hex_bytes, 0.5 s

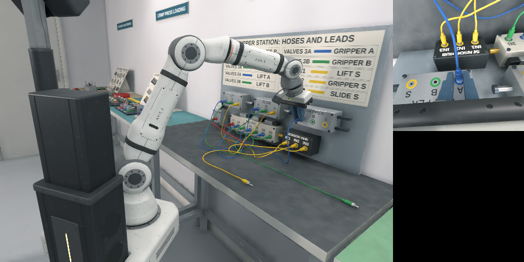R 413 223 926, 41 87 29, -57 -1 82, 16. Base. Camera 408, 1 30 95, 100 -2 0

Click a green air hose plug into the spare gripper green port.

8777F374481C801831CE7800800800
